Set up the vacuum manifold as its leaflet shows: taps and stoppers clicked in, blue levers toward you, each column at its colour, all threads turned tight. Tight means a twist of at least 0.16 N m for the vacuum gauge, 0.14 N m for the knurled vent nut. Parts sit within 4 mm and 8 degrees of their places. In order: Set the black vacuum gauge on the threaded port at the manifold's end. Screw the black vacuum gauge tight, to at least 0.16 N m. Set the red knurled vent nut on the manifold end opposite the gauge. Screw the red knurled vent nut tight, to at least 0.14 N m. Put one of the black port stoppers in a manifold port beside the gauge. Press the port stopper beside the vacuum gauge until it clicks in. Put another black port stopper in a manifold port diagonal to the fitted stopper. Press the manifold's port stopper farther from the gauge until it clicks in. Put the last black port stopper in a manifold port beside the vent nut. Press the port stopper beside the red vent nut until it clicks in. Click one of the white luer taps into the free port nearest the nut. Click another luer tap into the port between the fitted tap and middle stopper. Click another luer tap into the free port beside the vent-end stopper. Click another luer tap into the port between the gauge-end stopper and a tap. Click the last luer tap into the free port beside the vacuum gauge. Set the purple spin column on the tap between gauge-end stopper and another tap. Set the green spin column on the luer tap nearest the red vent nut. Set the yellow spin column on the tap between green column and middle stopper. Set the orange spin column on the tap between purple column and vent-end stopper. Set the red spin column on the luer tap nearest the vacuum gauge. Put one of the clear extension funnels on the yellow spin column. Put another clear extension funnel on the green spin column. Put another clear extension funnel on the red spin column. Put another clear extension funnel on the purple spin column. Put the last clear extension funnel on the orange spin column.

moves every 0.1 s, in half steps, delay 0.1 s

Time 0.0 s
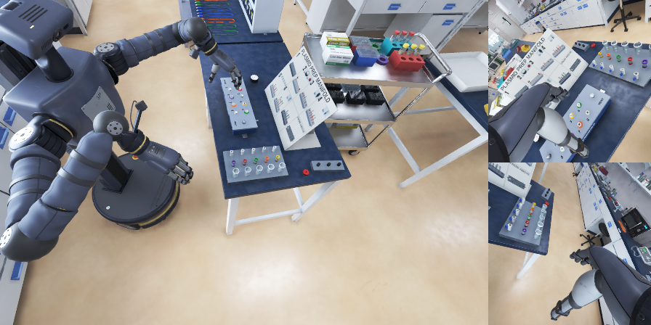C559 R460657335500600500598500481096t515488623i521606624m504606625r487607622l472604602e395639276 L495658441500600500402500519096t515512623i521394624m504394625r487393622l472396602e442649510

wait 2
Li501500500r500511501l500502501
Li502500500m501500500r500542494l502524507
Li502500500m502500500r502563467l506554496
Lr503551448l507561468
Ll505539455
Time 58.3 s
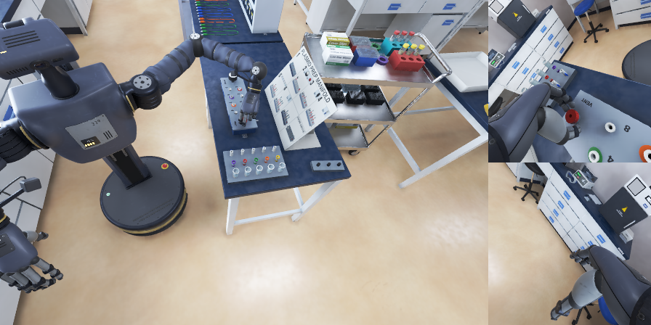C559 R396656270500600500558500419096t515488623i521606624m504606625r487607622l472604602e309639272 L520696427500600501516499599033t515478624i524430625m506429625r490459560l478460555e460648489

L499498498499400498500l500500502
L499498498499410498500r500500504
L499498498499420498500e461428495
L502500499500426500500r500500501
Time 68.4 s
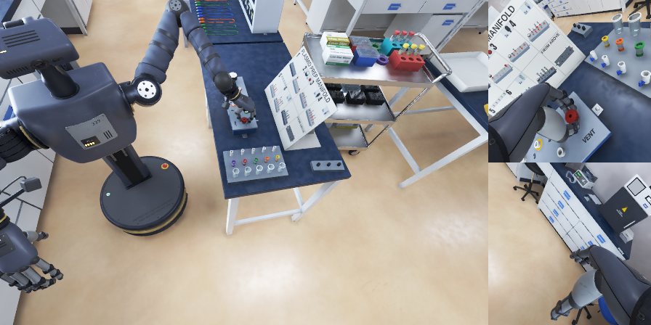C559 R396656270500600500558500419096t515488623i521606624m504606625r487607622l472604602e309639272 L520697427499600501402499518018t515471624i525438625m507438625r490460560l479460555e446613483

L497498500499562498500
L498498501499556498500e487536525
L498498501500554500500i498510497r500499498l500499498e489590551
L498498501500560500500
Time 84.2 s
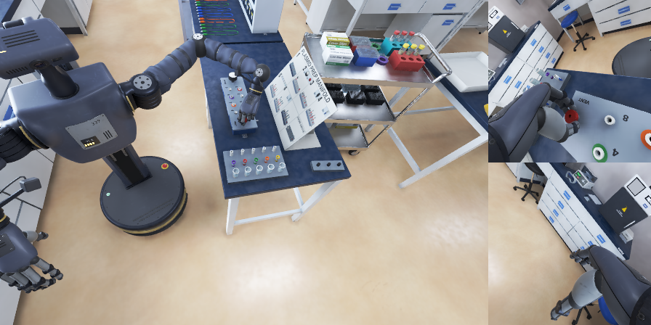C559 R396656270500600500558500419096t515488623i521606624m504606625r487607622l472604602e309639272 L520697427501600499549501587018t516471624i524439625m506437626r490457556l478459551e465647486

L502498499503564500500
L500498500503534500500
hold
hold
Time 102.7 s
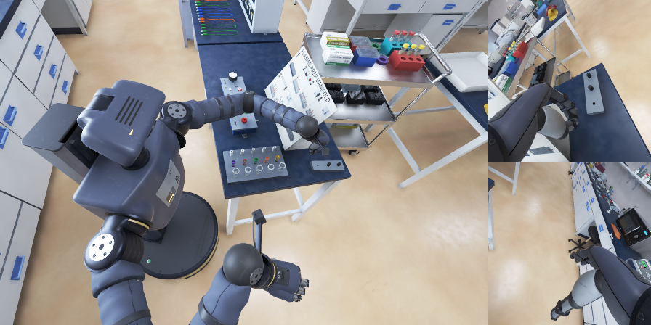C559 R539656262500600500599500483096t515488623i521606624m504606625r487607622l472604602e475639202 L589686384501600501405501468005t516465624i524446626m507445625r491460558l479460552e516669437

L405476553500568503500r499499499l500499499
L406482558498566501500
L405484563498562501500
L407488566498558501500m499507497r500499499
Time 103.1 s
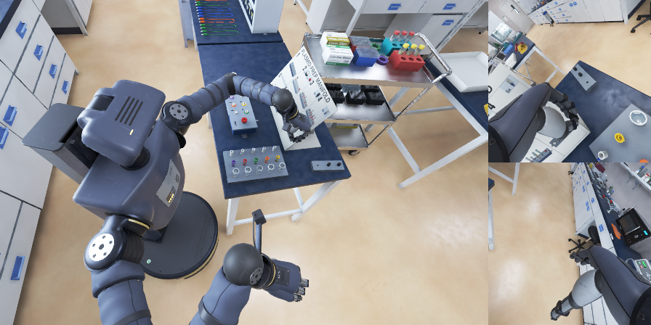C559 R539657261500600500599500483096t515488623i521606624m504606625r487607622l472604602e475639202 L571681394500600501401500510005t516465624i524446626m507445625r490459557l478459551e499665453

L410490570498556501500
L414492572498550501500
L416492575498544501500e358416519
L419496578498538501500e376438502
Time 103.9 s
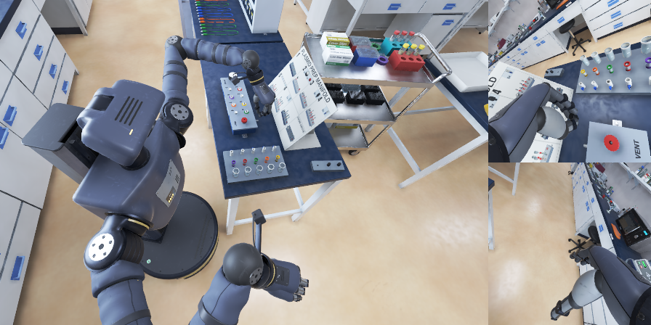C559 R539657262500600500599500483096t515488623i521606624m504606625r487607622l472604602e475639202 L535679425501600501427500568005t516465624i524446626m506445625r490458556l478459551e443639464

L434506591
L437508592
L439510595
L443514597
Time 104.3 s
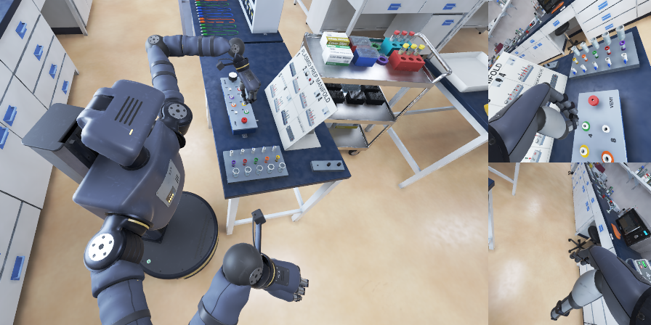C559 R538657262500600500599500483096t515488623i521606624m504606625r487607622l472604602e475639202 L518681447501600500430501572005t516465624i524446626m506445625r490458556l478459551e424639459

L446516597
L452518598
L456520597
L466524590
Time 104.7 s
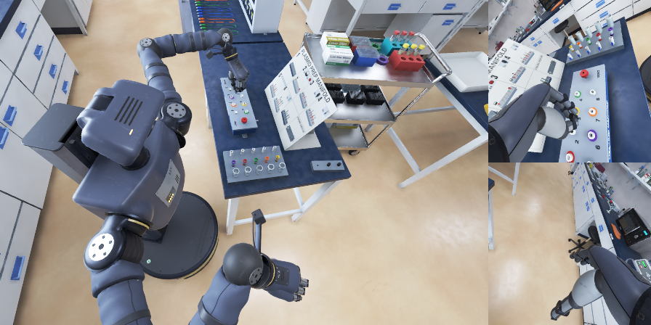C559 R538657262500600500599500483096t515488623i521606624m504606625r487607622l472604602e475639202 L507684468501600500430501572005t516465624i524446626m506445625r490458556l478459551e420642458

L473526576
L483524551
L492518526501500502500
L499510508
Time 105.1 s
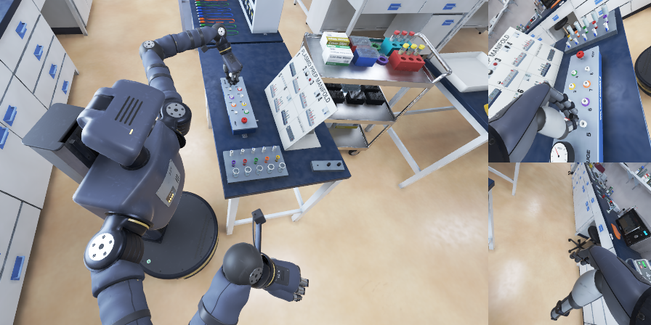C559 R539656262500600500599500483096t515488623i521606624m504606625r487607622l472604602e475639202 L501689482501600500430501572005t516465624i524446626m506445625r490458556l478459551e422644459

hold
L500500500
hold
hold
hold
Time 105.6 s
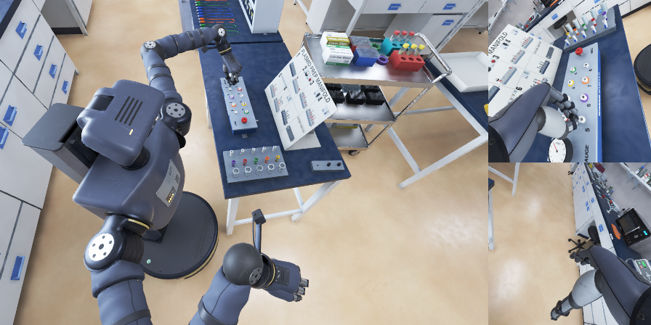C559 R539657262500600500599500483096t515488623i521606624m504606625r487607622l472604602e475639202 L501690482501600501430500572005t516465624i524446626m506445625r490458556l478459551e422644459

L499508498
L498516497
L499518498
L500516500
L502518499
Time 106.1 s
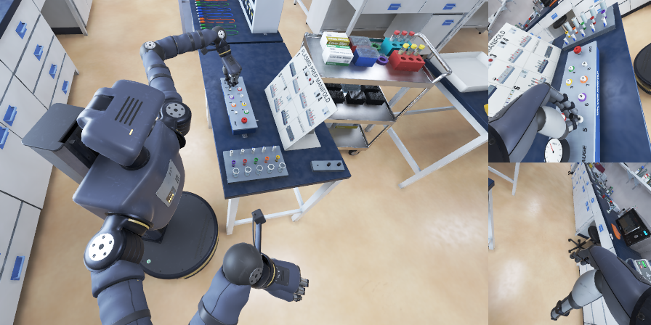C559 R539657262500600500599500483096t515488623i521606624m504606625r487607622l472604602e475639202 L501693482501600501430500572005t516465624i524446626m506445625r490458556l478459551e421644459

L502516499
L500512500
hold
Lt500489497i499505498r500499500
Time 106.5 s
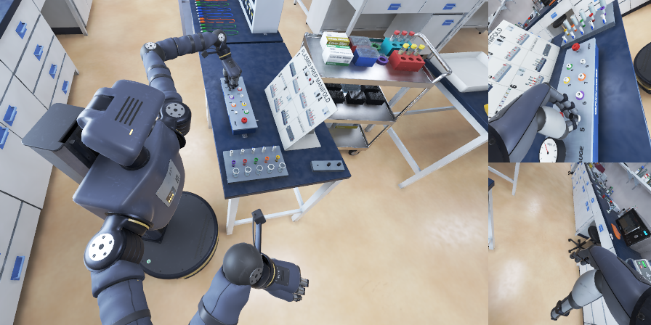C559 R539657262500600500599500483096t515488623i521606624m504606625r487607622l472604602e475639202 L501696482501600501430500571005t516465624i524446626m506445625r490458556l478459551e421645459

hold
Lt500491498i499504499m499505498
L500500500t500497499i500501500m500502499
L500498500t500501500i500499500m500499500r500501500
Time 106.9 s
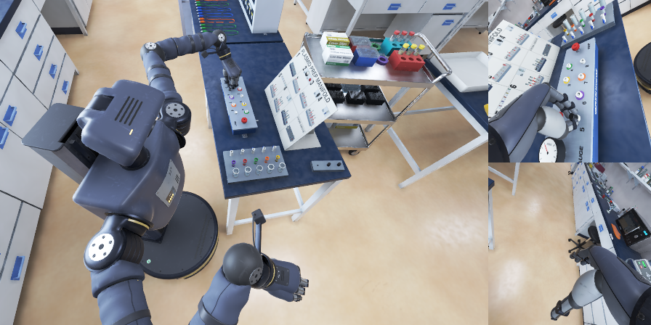C559 R538657262500600500599500483096t515488623i521606624m504606625r487607622l472604602e475639202 L501696482501600501430500572005t516466624i524445626m506445625r490457556l478459551e421645459

Lt500502500i500498500m500498500
Lt500503500i500497500m500497500
Lt500504500i500496500m500496500
Lt500507500i500489500m500490500r500502503l500500503
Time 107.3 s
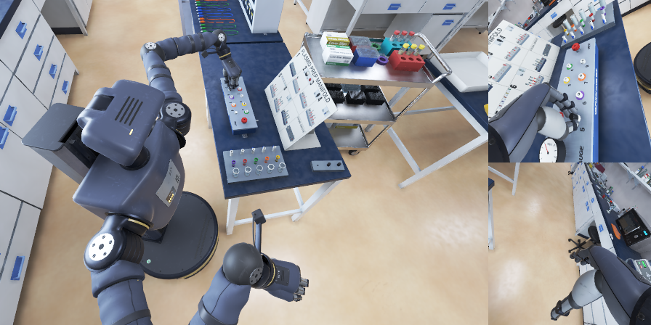C559 R539657262500600500599500483096t515488623i521606624m504606625r487607622l472604602e475639202 L501696482501600501430500572011t516468624i524443626m506442625r490458556l478459551e421645459

Lt500504500i500491500r500501506l500501503
Lr500501506l501502506
Lr500500503
Lt499500500r500500502l500500503
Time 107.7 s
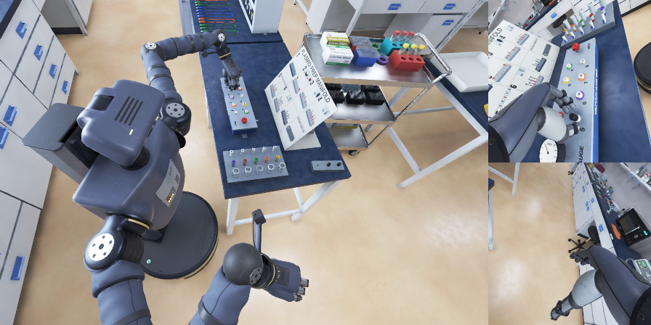C559 R539657262500600500599500483096t515488623i521606624m504606625r487607622l472604602e475639202 L501696482501600501430500572025t516473624i524433626m506433626r490460562l479460556e421645459

Lr500500502l500500502
L500498500l500500502
L500486500r500500502
L500476500r500500502
L498472501
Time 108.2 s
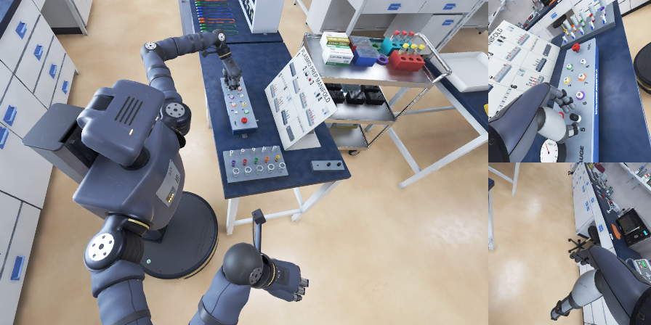C559 R539656262500600500599500483096t515488623i521606624m504606625r487607622l472604602e475639202 L501694482501600501430500572025t515473624i524433626m506433626r490460565l479461559e421645459

L498476501
L498486501
hold
hold
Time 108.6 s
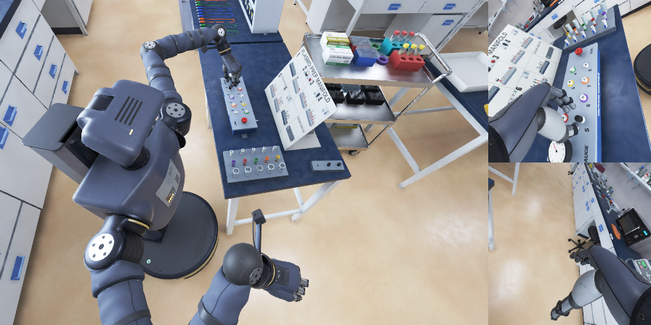C559 R539657262500600500599500483096t515488623i521606624m504606625r487607622l472604602e475639202 L501690482501600501430500572025t515473624i524433626m506433626r490460566l479461559e421644459

hold
Lt500495500i500506500m500505500
hold
Lt500495500i500507500m500506500
Lt500496500i500507500m500506500
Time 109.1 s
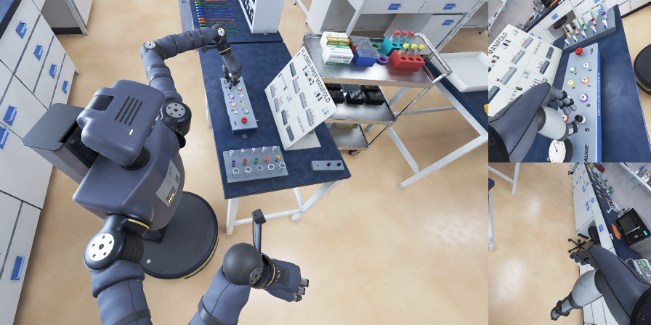C559 R539657262500600500599500483096t515488623i521606624m504606625r487607622l472604602e475639202 L501690482501600501430500572017t515469624i524438626m506437626r490460566l479461559e421644459

Lt500496500i500507500m500506500
Lt500496500i500507499m500506499
Lt500496500i499506499m500506499
Lt500496500m500505500
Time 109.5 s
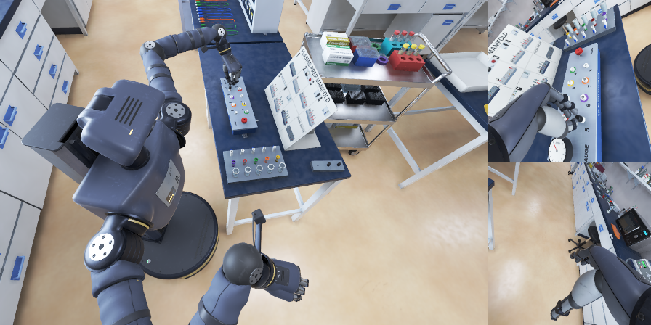C559 R539657262500600500599500483096t515488623i521606624m504606625r487607622l472604602e475639202 L501690482501600501430500572004t515465624i524447626m506444625r490460566l479461559e421644459

Lt500496500i500502500m500504500
Lt500495500
Lt500495500
L500502500t500495498i499503499m500502499
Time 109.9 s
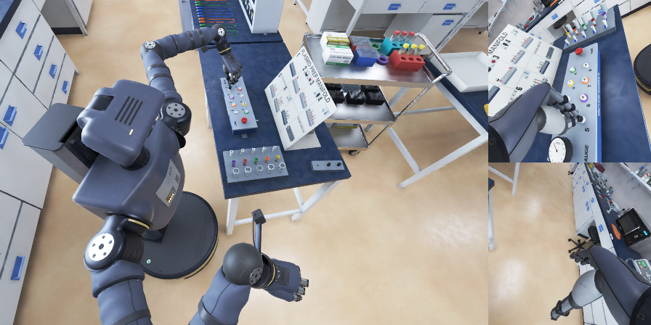C559 R539657262500600500599500483096t515488623i521606624m504606625r487607622l472604602e475639202 L501690482501600501430500572000t515460625i524449626m506449625r490460566l479461559e421644459

Lt501485494i498508497m499508496r500500498l500500498
Lt502482492i497510496m499510495r500500497l501500497
L500506500t501492497i499504498m500505498
L500514500t501498500i499501500m501501500r500500497l501499497
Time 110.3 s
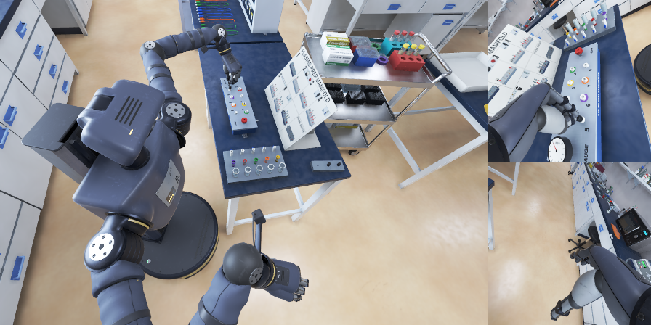C559 R539657262500600500599500483096t515488623i521606624m504606625r487607622l472604602e475639202 L501690482501600501430500572000t515457623i524451625m506451624r490460564l479461557e421644459

L500520500r500500497l500500498
L497522500t500498499m500501500l500500498
L494522502i500501499m499500500r499499498l500500499
L492528503t501486495i498507497m499505498r499499500
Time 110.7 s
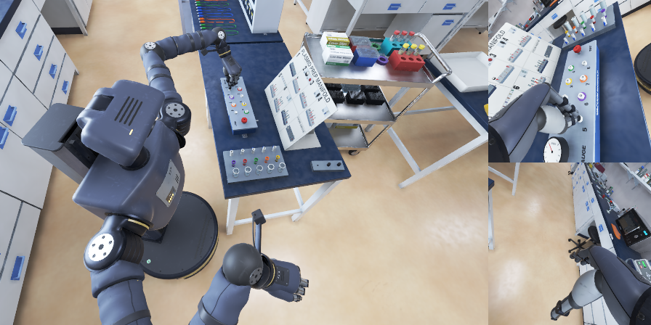C559 R538656261500600500599500483096t515488623i521606624m504606625r487607622l472604602e475639202 L501693482501600501430500572000t515459624i523450626m506452624r490460561l479460555e421645459

L492530506t504472487i496513494m499510495r500499499
L492532506t505466482i495516492m499513493r500499498l500499499
L496532505l500499498
Lr500499497
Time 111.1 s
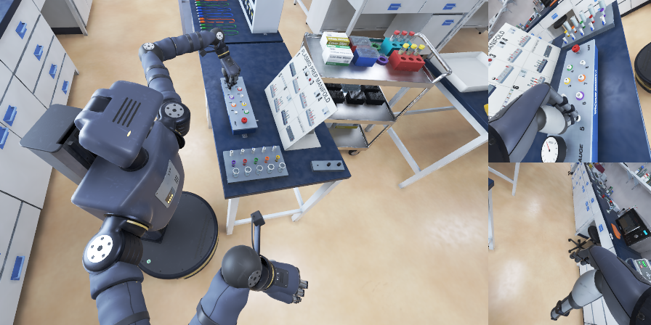C559 R538657261500600500599500483096t515488623i521606624m504606625r487607622l472604602e475639202 L500694482502600501430501571000t514456623i523451625m505454622r490459559l479459554e421645459

Lt505470484l500499498
Li495514493r500499498
L502520503
L507504500
L509484498
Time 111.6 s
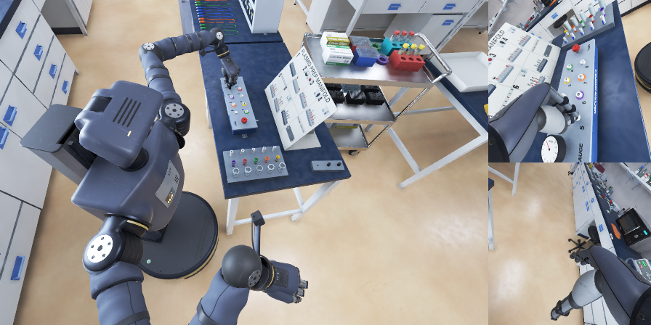C559 R538657261500600500599500483096t515488623i521606624m504606625r487607622l472604602e475639202 L500694483501600501430500571000t515455623i524452625m505454622r490457556l478458551e421645459

L506466498
L502462499t504474486i495513494m499510494
L499478498i495512494
hold
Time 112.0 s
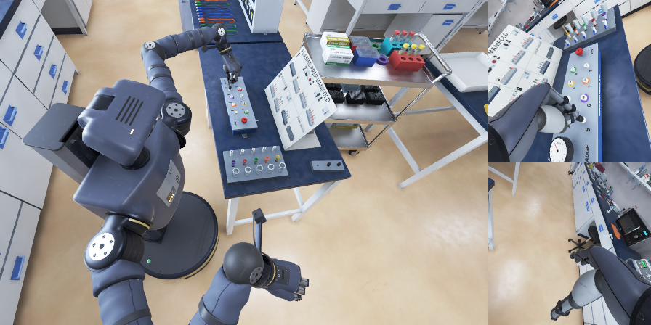C559 R539656262500600500599500483096t515488623i521606624m504606625r487607622l472604602e475639202 L501689482501600501430500572000t515455623i524451625m506453623r490457556l478458551e422644459

Lt504475487i498516493
Lt504473486i499518492
Lt503474486i498517492
Lt502482492i498511495m499506497r500499498l500499498
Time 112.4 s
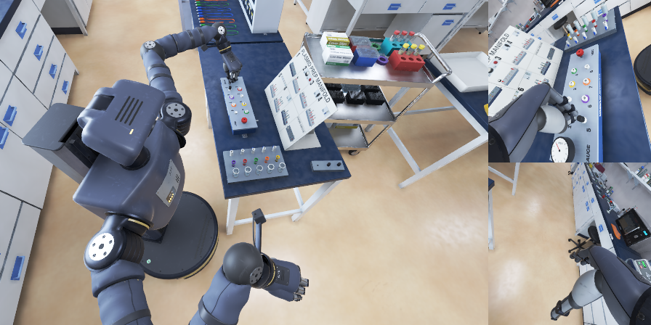C559 R539656262500600500599500483096t515488623i521606624m504606625r487607622l472604602e475639202 L501688482501600501430500572000t515455623i522449626m506454623r490457556l478458551e422644459

L500498500t501489495i500507497m499502499
Lt500496498i501504499m499499501r499499498
Lt499502499i500501500m499497502
Li500501499r500501502l501501502
